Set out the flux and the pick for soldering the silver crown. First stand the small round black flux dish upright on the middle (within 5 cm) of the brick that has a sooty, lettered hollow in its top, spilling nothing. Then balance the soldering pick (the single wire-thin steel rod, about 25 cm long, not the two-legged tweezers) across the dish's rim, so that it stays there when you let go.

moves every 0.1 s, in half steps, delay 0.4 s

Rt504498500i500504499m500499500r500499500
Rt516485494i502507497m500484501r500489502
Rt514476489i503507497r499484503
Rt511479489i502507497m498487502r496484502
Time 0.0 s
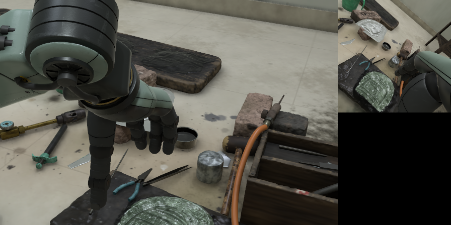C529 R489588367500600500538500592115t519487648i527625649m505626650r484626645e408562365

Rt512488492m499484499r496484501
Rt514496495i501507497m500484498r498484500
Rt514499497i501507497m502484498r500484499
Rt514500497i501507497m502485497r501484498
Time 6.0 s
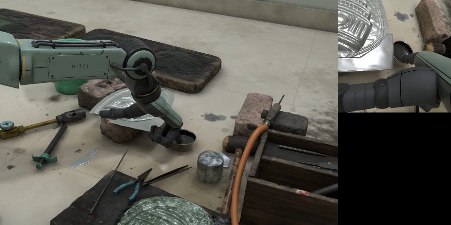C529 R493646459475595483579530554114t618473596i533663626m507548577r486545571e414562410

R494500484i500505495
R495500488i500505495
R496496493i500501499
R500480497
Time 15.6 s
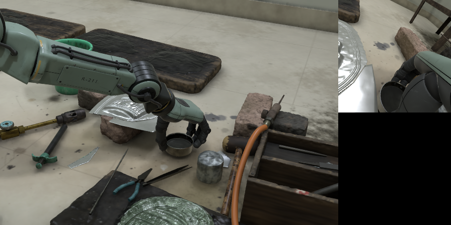C529 R512648476497599515585494553065t520515649i527598650m505600650r484594645e423554413

R474434534
R459452551
R449470568
R438486581
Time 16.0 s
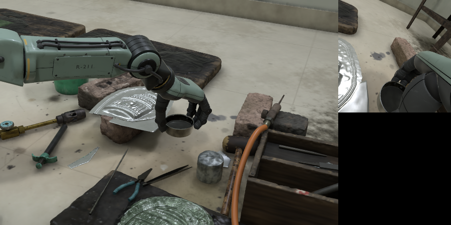C529 R511632477498599515585494552065t520515649i527598650m505600650r484594645e416561410

R435494583501498501500
R435498583
R435498583501498501500
R435498583
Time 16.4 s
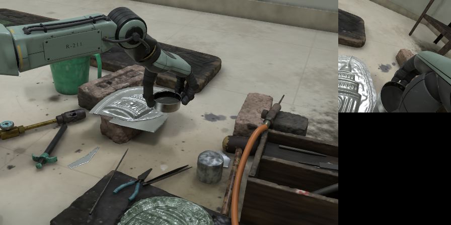C529 R500623492498599515585494553065t520515649i527598650m505600650r484594645e408563414

R435498583500498500500
R435500583
R435498583500498500500
R437498582
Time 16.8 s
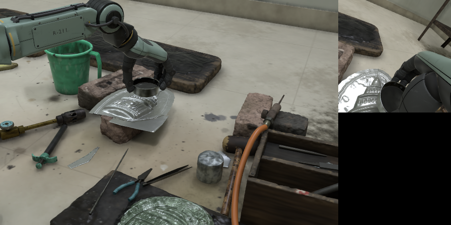C529 R487623509497599515584495553065t520515649i527598650m505600650r484594645e404563420

R437500579
R444508570
R458520555
R471530537501498501500
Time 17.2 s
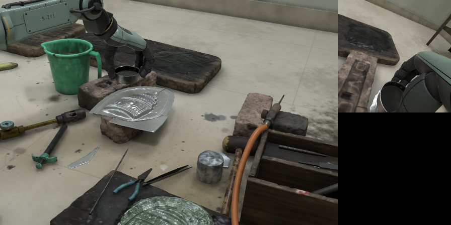C529 R473623527497599514584495554065t520515649i527598650m505600650r484594645e400560429

R484532520
R492528510
R497524503
R500516500
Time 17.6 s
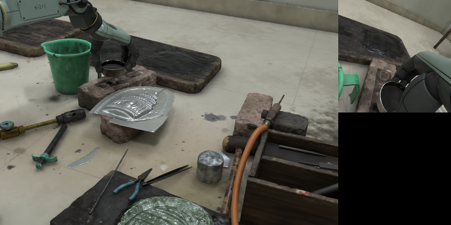C529 R462626541497599514584495555065t520515649i527598650m505600650r484594645e398555439

R500512500
R500508500
hold
hold
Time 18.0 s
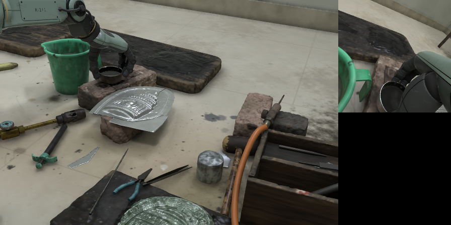C529 R460632543496599515583495555065t520515649i527598650m505600650r484594645e399551444

hold
hold
hold
hold
